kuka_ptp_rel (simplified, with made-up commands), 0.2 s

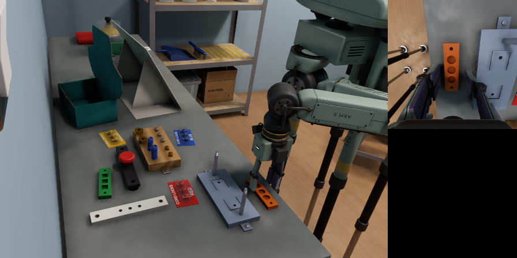R joints -111 96 80 139 78 93 61, 462 203 46, 0 0 -100, 100 0 0, 48. Torso joints 568. Base. Camera 920 764 611, -34 -79 -51, -93 35 7

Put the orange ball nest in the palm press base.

PTP_REL {A1 -0.19, A2 -0.92, A3 2.54, A4 0.55, A5 2.49, A6 -1.05, A7 -0.34}
